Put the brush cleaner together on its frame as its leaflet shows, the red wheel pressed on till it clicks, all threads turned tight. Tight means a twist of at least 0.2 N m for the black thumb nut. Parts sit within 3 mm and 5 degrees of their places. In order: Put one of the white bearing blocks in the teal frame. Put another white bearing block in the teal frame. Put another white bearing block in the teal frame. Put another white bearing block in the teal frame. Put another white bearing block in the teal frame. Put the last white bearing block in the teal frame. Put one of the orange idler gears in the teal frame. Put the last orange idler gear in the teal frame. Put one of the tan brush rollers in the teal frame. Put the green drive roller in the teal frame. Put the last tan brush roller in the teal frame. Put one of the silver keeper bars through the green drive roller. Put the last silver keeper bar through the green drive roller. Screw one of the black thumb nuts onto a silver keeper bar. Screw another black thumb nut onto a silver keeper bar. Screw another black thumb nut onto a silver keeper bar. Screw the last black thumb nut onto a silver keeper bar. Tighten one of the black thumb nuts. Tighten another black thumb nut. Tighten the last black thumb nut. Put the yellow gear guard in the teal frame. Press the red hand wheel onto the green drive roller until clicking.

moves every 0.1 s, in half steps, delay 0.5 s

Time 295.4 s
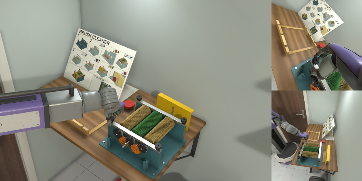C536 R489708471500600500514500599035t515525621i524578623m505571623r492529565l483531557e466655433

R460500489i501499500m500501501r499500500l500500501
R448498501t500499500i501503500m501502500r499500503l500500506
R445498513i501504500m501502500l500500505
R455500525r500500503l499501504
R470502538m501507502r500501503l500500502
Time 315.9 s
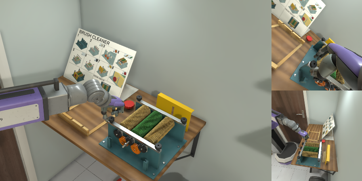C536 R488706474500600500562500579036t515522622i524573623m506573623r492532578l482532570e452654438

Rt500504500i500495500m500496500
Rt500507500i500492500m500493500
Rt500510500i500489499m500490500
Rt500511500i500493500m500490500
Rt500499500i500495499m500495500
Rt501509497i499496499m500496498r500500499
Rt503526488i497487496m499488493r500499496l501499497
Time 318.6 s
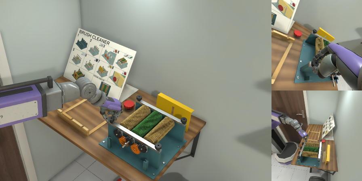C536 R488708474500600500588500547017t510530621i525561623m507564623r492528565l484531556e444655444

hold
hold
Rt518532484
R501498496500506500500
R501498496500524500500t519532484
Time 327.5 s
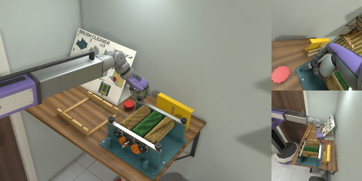C536 R519708513501600500599499486020t505529621i524564622m510565622r493528565l483531557e472656496

R500474497t502501501m497499501r500501503l500501505
R501452493500498500500i500498501r500501503l500501503
R516442470500486500500i500498500m498499500r500501503l500501502
R534446446500472500500l500501502
R551460421500460500500r500501502l500501502
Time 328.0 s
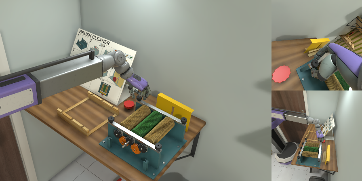C536 R519708514500600500599500486039t513521621i524575622m509575622r492529572l483530563e472656496

R559472407500454500500l500501503
R564482400500454500500t501500500
R561488402501456499500
R551492421501464499500
R538494439501476499500l500500501
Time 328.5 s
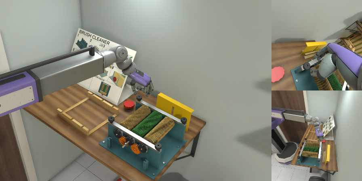C536 R523697507500600500600500499036t514522622i524573623m506573623r492530577l482532568e477646484

R521496465500488500500
hold
hold
hold
B504502500
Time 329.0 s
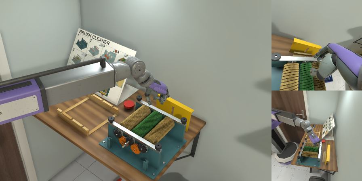C536 R538694485500600500594500534036t515522622i524573623m506573623r492531578l482532570e491644458

B514506500
B528512500
R500502506500500500500 B540517501
B544519501
B541517501
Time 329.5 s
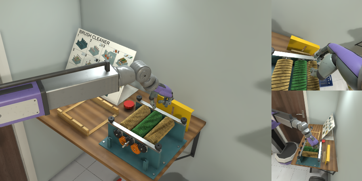C536 R539694482500600500593500537036t515522622i524573623m506573623r492531578l482532570e492644457

B532514500
B518508500
hold
hold
hold
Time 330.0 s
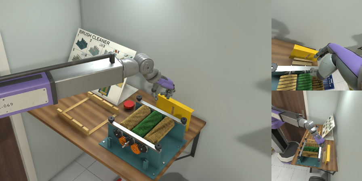C536 R544694501500600500593500537036t515522622i524573623m506573623r492531578l482532570e498644477

hold
hold
hold
R500498494500498500500
R514498475500490500500
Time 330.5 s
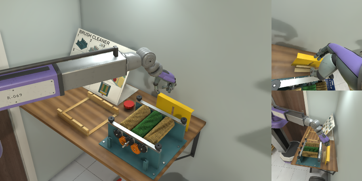C536 R546693507500600500593499537036t515522622i524573623m506573623r492531578l482532570e499644482

R533498448500480500500
R551500418500466500500
R564502400500454500500
R569510391500448500500
R568518393500450500500
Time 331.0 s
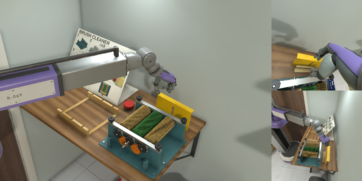C536 R546694507500600500592500538036t515522622i524573623m506573623r492531578l482532570e500644480

R554534415500460500500
R534542443500474500500
R514530475500488500500
hold
R499500499
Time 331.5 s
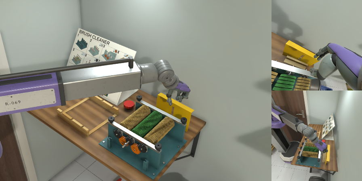C536 R560695485500600500574500568036t515522622i524573623m506573623r492531578l482532570e520645454

hold
hold
R499508501
R497520503
R497526503
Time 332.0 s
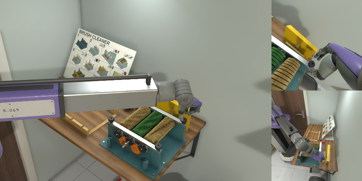C536 R567702475500600500562500579036t515522622i524573623m506573623r492531578l482532570e528651446

R497524503500498497500
R499514501
hold
hold
hold
Rt500503500i500495500m500497500
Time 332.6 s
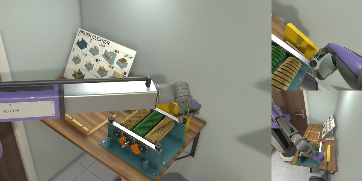C536 R567706476500600500562500579036t515522622i524573623m506573623r492531578l482532570e528655447

Rt500506500i500492500m500494500
Rt500509500i500489499m500491500
Rt500511500i500493499m500489500
Rt500506500i500498500m500495500
Rt500501500m500500499
Rt502517493i498490498m499492496r500499497l501500499
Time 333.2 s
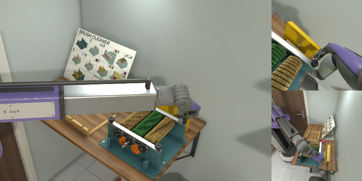C536 R567708476501600500561500579030t515524622i524569623m506570623r492531578l482532570e527656447

Rt504533484i497481494m499483492r500499496l501499496
Rt506542475i496476491m499478489r500499496
Rt507541476r500499496l501499496
R500498500500514500500t507541476i497476492m498478489r500499496l502500496
R497498500501536501500t507541476i499475491r500499496
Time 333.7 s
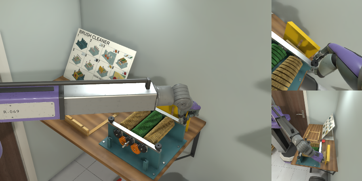C536 R567708476501600500561500579021t515529622i524565623m506565623r492531578l482532570e527656447

R497498500500554500500t507537480i498478493m497481491r500499496l501500496
R497498503500562500500t508537479r500499496l500499496
R499496504499564499500t509533483i491484494m503485493r500499496l500499496
R501496501499564499500t512529486i495484495m504485493r500499496l500500497
R501498499499564499500t513530486i496483495m503483492r500499496
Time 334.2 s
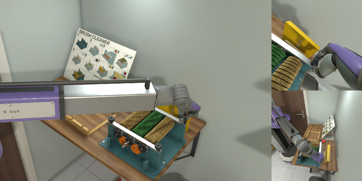C536 R567708476500600500569500572015t513531621i527562623m503561622r492530572l484531563e525656448

R499498499500564500500i496484495r500500496l500501498
R499498499499552499500t515529486m500483493
R499498499499528499500t517525489i495486495m500487494
Rt518522491i496488496r500501498
Rt518524490i496485496
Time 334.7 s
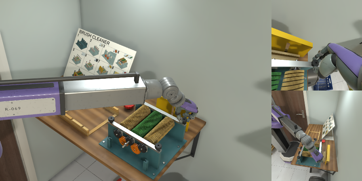C536 R567708476500600500596500527016t508532621i526561623m506564623r492528567l483531558e517656458

R499496501t518529487i496481494m500486494
Rt514523491i497485496m500489496
Rt505508498i499495499m500496499r499500500
Rt500500499i500501500m499501500r500500501
Rt500499500i500501500
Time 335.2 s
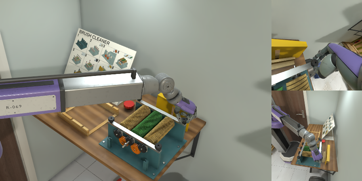C536 R567708476501600500600499504015t508532621i525563623m505562622r492529564l483531556e515656463

Ri500501500m500501500
Rt502500500i500501500m500501500r500500499
Rt502498500i500503500m500503500r500499500l500500501
Rt505493500i500507500m501508500r500500503l500500502
Rt507490501i499508500m501510500r499501507l500499506
Rt506493501i499505500m501507500l500500510
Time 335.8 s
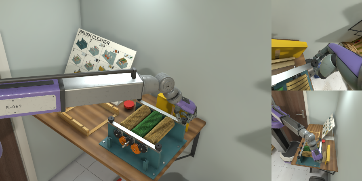C536 R567708476500600500600500504020t506529621i525565623m505564623r492529565l483531556e515656463

Rt503498501m501502500r499501505l500500505
Rr500501503l499501507
R499494499t501502500r500501503l500501506
R497468500t501501500r500501503
R497438500r500501503
R497418500l500501502
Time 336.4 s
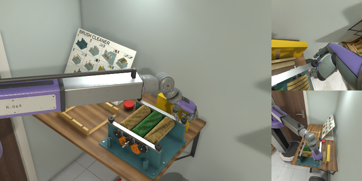C536 R567708476500600500600500504038t514520622i524573623m506574623r492530572l483531563e515656464

R499420499
R499448499
R499480499
hold
R499498499
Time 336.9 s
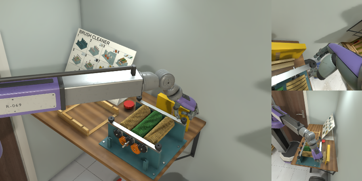C536 R567700476501600500600499504036t515522622i524573623m507573623r492531577l482532569e515647464

hold
Rt500499500i500502500m500499500
Rt500493501i498510500m499491497
Rt500481502i496520499m498480489
Rt500473501i495525497m499469473
Rt500476499i494521495m501476472
Rm501484477
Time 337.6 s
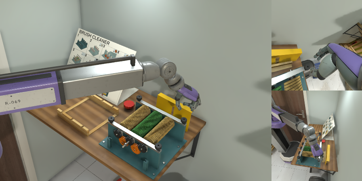C536 R567692476500600500600500504036t515522622i524573623m507573623r492531578l482532570e515642464

Ri497505498m501494489
Rm500497494
hold
R496498510500494500500t501503500i500497501
R494498531500482503500t501507500i500494502
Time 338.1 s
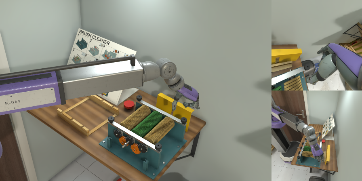C536 R567692476500600500600500504063t515492623i517602619m506540593r492531578l482532570e515642464

R491502554500466503500t500509500i500491503
R490504569501452504500t500510500i500490503
R487508578501444501500t500511500i500490502
R486510582503438500500t500511500i500490502
R484516583503438497500t500510500i500489501
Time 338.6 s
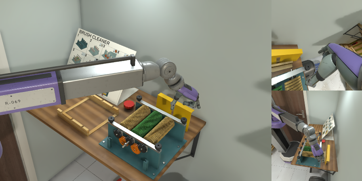C536 R566692479500600499600500509060t515494622i516601619m506537587r492531578l482532570e515642465

R486522582506438494500t499507500i499491501
R487532569506448494500t500506500i499493500
R491544545504464496500t500505500i500495500
R494538523503480497500t500505500i500498500
R496522507t500506500i500497500
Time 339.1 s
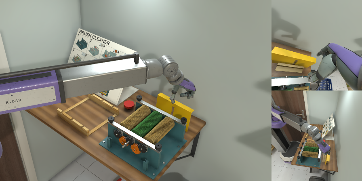C536 R564695498499600499585501553036t515510622i516585623m506537587r492531578l482532570e519644471

R497504500t500500499i500494500
Rt502514496i502479497m500499497r500499497l501500498
Rt500497500i500499500m501500500r499500500l500500501
R499500499t500499501m500500501
R497512500501498501500t499496502r500500501
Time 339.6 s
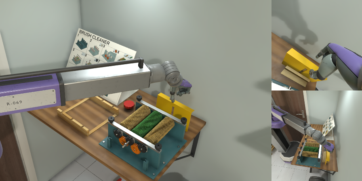C536 R562703509502600501566497575023t515518622i515577623m506537587r492531578l482532570e522652475

R497524500
R499532499t500501500
R499532499
R499520499
R499504499501500499500
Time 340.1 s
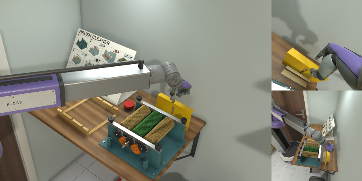C536 R562704509502600502566497575019t515520622i515573623m506536587r491531578l481532571e522653475

hold
hold
R497498500
Rt500504500i500495500
Rt500507500i500494500
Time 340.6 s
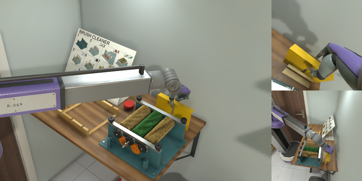C536 R562710509502600503566497575019t515521622i515574623m506536587r492531578l481532571e522659475

Rt500505500i500493500
Rt500505500i500493499
Rt500504500
Rt500502499i500498500
Rt501506498i501494499m500499498r500499498l501500498
Rt500509497i501491499m501498496r500499496l502499496
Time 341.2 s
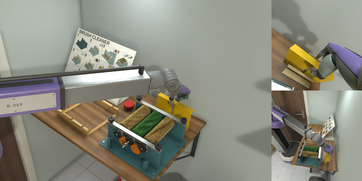C536 R562710509502600503566496575012t515526622i515569623m506536587r492531578l481532571e522659475

R499484499m501498496
R499460499m500498496r500499496l502500496
R499436499t501509497i501491498m500498496r500499496l502500496
R497422497t501510497m500498496r500499496l501499496
R492408492m500499496r500499496l501499496
R484392484m500499496r500499496l501499496
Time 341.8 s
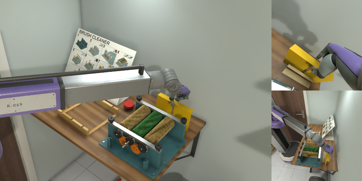C536 R562710509502600503566497575007t515528622i515565623m507535584r492530576l483531567e522658475

R472384469499498501500m500499496r500499496
R456386450m500499496r500499496l500500498
R441402435500498500500m500499496r500499496
R429422421500498500500
R419444411499496501500i501492499m500500497r500500497l500501499
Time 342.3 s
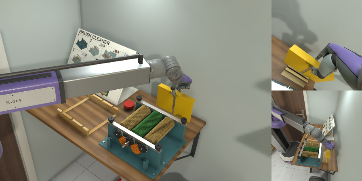C536 R561690508502600503566496575006t515528622i515565622m507533578r492529570l484530561e520641473

R414464405
R411482402
R411494400499498501500m500501498r500501498
R410506398499496501500
R410516401
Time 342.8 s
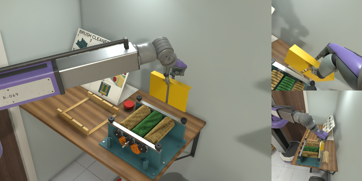C536 R546668491502600502564497577005t515528622i515565623m507531573r492528567l483530558e506622458

R411528402
R414538405497498503500
R428546419
R449552443
R470544467499498501500
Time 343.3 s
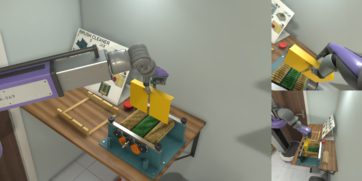C536 R524667467503600502563497578006t515528622i515565623m507532570r492529565l483531557e484622437

R487524484
hold
hold
hold
R497512503503500500500
